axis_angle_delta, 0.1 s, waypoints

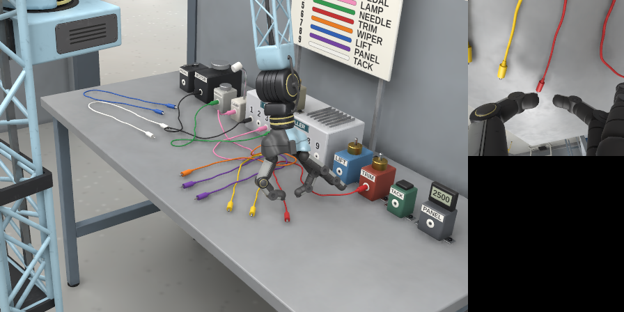R 524 -313 55, -6 -29 -95, 86 -50 10, 23, tips 0 -24 158, 30 125 157, 0 22 160, -30 125 157. Camera -596 -1159 866, 65 61 -45, 70 -72 4

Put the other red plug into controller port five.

position: -0.4 0.0 -1.9; rotation: 0.14 -0.15 0.98 1.1; gripper: 2.3; thumb: 0.0 -0.1 0.0; index: 0.0 0.0 0.1; middle: 0.0 0.0 0.0; ring: 0.0 0.0 0.1
